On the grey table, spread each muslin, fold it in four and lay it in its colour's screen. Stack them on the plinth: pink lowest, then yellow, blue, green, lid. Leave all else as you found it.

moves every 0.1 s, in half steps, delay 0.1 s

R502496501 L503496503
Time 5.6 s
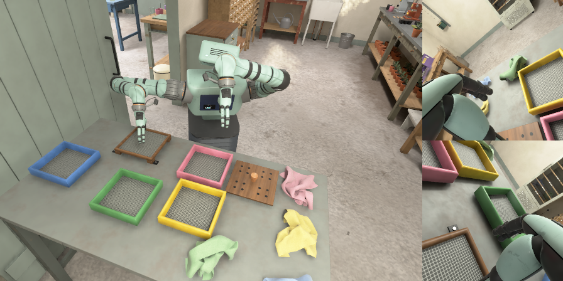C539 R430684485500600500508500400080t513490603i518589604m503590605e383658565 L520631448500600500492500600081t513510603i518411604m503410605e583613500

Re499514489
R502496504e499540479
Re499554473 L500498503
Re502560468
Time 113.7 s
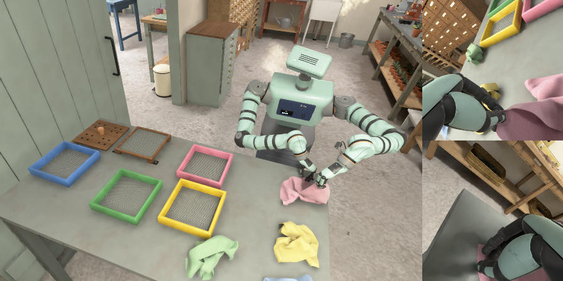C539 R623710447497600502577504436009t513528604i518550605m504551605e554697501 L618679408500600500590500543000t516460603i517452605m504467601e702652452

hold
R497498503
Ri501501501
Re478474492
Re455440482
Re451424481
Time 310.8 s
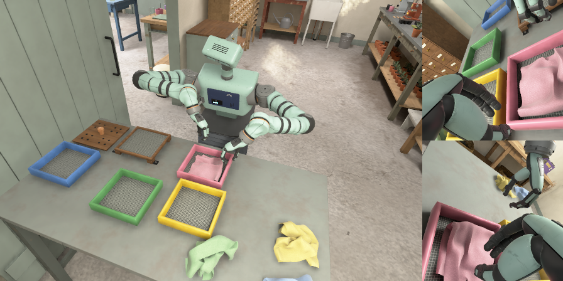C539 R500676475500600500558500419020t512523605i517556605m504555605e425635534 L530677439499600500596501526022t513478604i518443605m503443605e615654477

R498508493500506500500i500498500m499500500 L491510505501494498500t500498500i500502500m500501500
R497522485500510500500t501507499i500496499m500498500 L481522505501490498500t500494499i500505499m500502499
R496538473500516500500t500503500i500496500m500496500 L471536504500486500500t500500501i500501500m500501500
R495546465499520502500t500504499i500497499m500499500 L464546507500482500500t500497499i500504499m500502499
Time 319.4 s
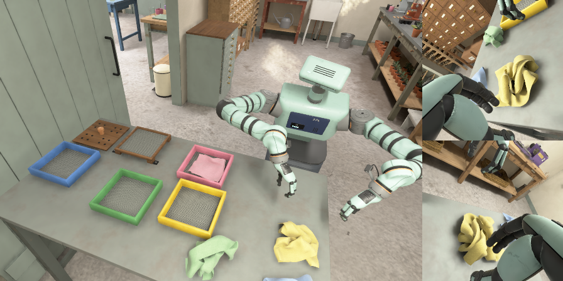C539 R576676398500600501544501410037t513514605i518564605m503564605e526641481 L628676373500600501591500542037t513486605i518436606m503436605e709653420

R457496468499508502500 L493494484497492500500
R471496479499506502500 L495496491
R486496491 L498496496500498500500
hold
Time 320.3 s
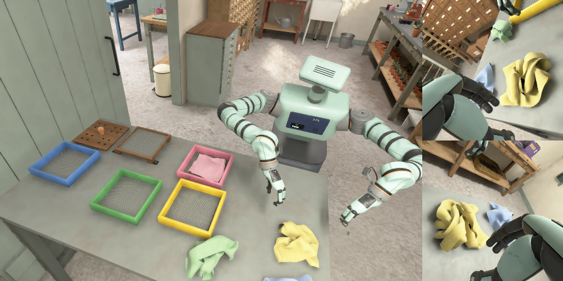C539 R566676390500600500539500408037t513514605i518564605m503564605e528643479 L626676369500600500588500548037t513486605i518436606m503436605e706652419

hold
hold
hold
B504503500
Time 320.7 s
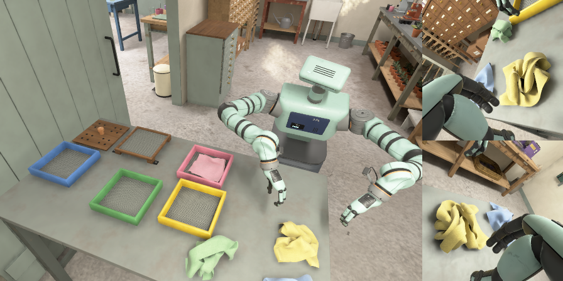C539 R567676390500600500539500408037t513514605i518564605m503564605e528643478 L627676369500600500588500548037t513486605i518436606m503436605e706652419

B514510500
L503500497 B525518500
B532523500
B531522500
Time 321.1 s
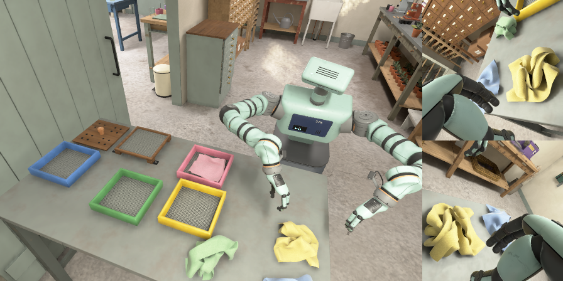C539 R570676379500600500539500408037t513514605i517564605m503564605e532643467 L630676358500600500588500548037t513486605i518436606m503436605e709652408

R503496503500500500500 B522516499
hold
hold
hold
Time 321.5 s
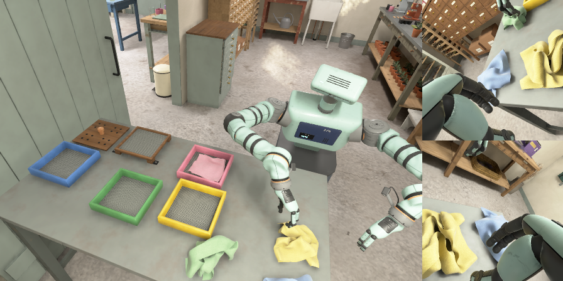C539 R572676371500600500538501408037t513514605i518564605m503564605e533642461 L632676350500600501588500547037t513486605i518436606m503436605e711652401

hold
hold
hold
hold
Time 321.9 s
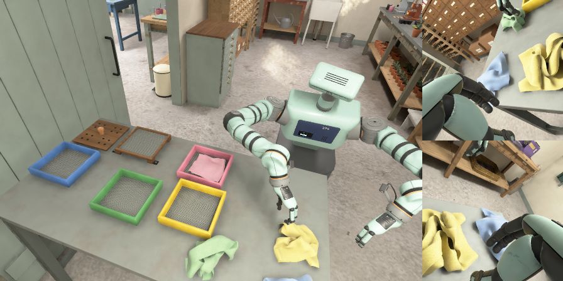C539 R572676372500600500539500408037t513514605i518564605m503564605e533643461 L632676351500600501588500547037t513486605i518436606m503436605e711652401

R500492510
hold
hold
R499506494500506500500t500505500i500496500m500496500 L488506498500498500500t500496500i500504500m500504500
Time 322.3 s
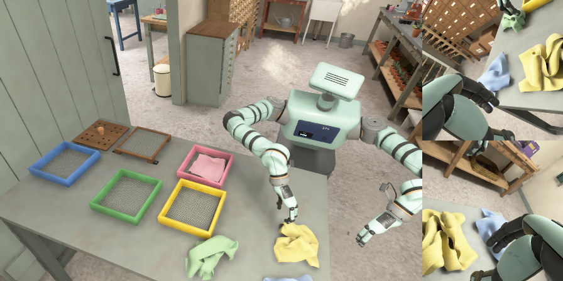C539 R572675373500600500538500408037t513514605i518564605m503564605e533643461 L632676352500600500588500547037t513486605i518436606m503436605e711652401

R499512489500514500500t500504500i500498500m500499500 L476512498500494500500t500494499i500504499m500502499
R499518486500520500500t500508499i500495500m500498500 L464518499500492500500t500497500i500503500m500502500
R498524483500524500500t500501500i500499500 L456522500500490500500m500501500
R498526480500526500500t500505499i500496499m500498500 L452526499500488500500
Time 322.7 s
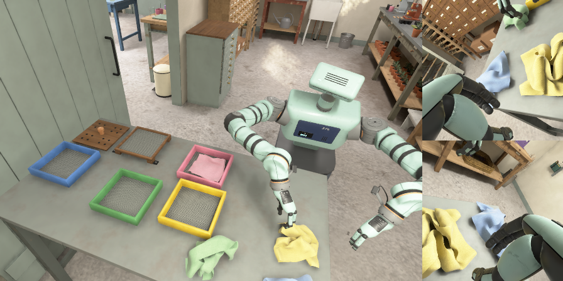C539 R571680369500600500525500403028t513520604i517560605m503562605e535643459 L624680351500600501585499552031t513482605i518439606m503438605e705654400

R498526480500528500500t500499500i500499500 L453526498497488500500
R498526480499528502500t500502500i500498500m500499500 L453526498497490500500
R498526480499528502500t500498500i500501500m500499500 L452526499499490502500
R498526480497528500500 L452524499499488502500
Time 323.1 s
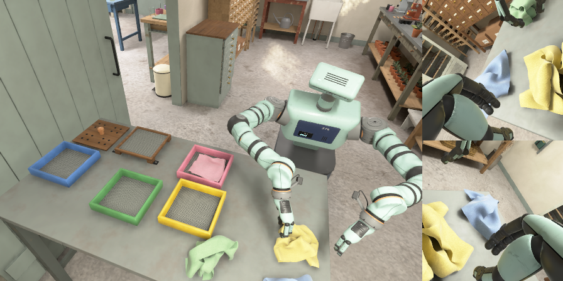C539 R571686365500600501507501400026t513521604i517559605m503561605e538644456 L615686350500600501581499559031t513482605i518439606m503439605e698655399

R498524480497526500500i500501500 L454524499498488499500
R499518486500520500500 L464518499498492499500
R499512492500514500500 L476512501499494502500
L487504503
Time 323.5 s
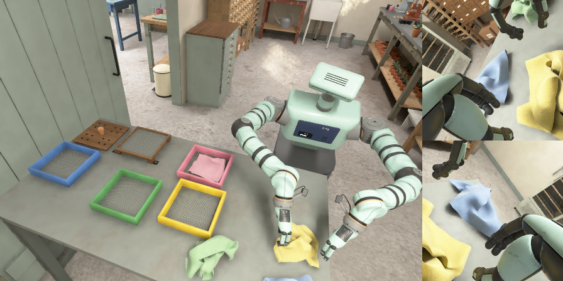C539 R570691361500600500489500401028t513519604i517560605m503560605e542646453 L606691349501600501576499564031t513482605i518439606m503439605e688657400

R502498501
hold
hold
R504504498500510500500t500499500
R508512493500518500500t500504500i500498500m500499500
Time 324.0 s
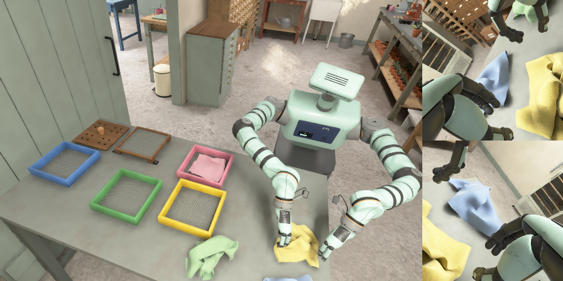C539 R570692360500600500486500401028t513519604i517560605m503560605e543646452 L605692349500600500576500565031t513482605i518439606m503439605e687658400

R510518490500526500500t500501500i500499500
R510522488500532500500t500504500i500497500
R511524486499534502500t500499500i500501500
R511526486499532502500i500501500
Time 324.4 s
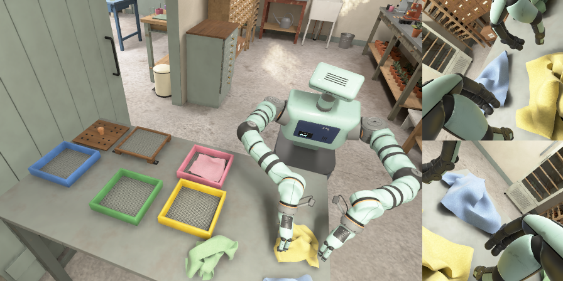C539 R572697357501600500466501406024t513521604i517558605m504559605e550647447 L605692349500600500576500565031t513482605i518439606m503439605e687658400

R508526491500526500500
R505526497500516500500
R503528500e520518488
R500528503499502502500e515516491
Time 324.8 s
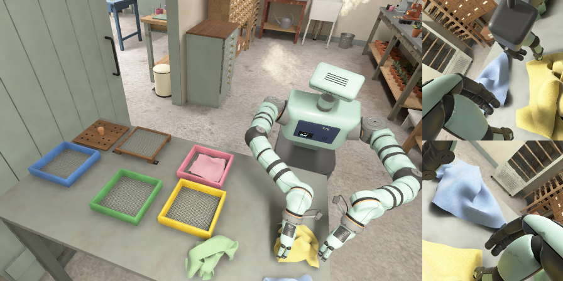C539 R573703354501600501451501413026t513520604i517559605m504559605e555650444 L605692349500600500576500565031t513482605i518439606m503439605e687658400

R500520503
R502514504
hold
hold
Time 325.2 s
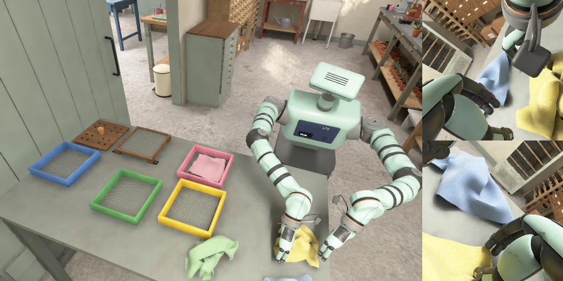C539 R574709354500600500450500413027t513520604i517559605m504559605e556652444 L605692349500600500576500565031t513482605i518439606m503439605e687658400

hold
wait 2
R499496504
hold
hold
